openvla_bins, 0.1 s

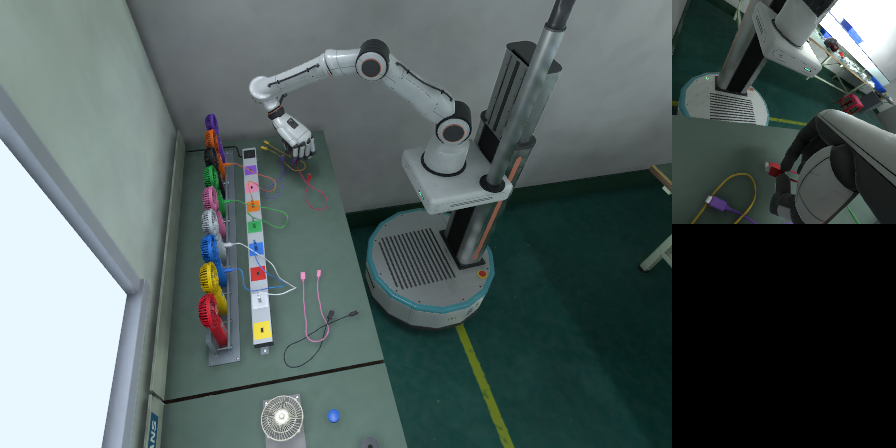R -146 -259 1592, -5 69 72, 89 36 -28, 0, tips 24 52 154, 26 80 156, 9 62 99, -14 58 88, -30 57 79. Base. Camera 1137, -1 -64 -77

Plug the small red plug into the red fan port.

119 126 129 126 134 141 0 128 128 128 128 128 128 128 128 128 128 128 128 128 128 128 128 128 128
